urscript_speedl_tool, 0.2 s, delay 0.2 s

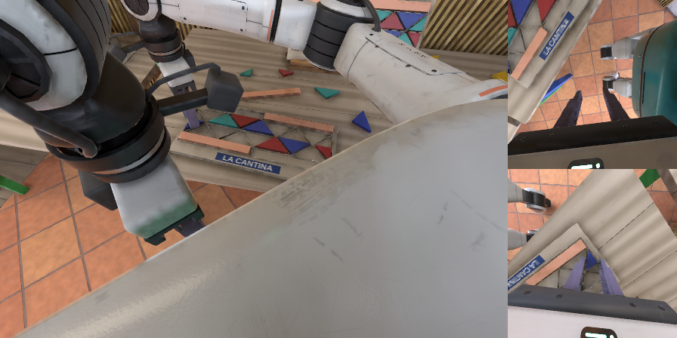R -166 377 386, 0 100 -1, -49 1 87, 34. L -99 295 96, 0 100 0, 56 0 -83, 51. Base. Camera 1265, 0 86 52, 100 0 0

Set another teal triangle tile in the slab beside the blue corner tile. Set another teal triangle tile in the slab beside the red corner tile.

speedl(in_tool([0.004, 0.003, -0.155, 0.00, 0.00, 0.00]), a=5) # right
rq_move(140) # right
speedl(in_tool([0.000, 0.000, 0.000, 0.00, 0.00, 0.00]), a=5) # left
rq_move(154) # left
set_base([0.000, 0.000, 0.00])
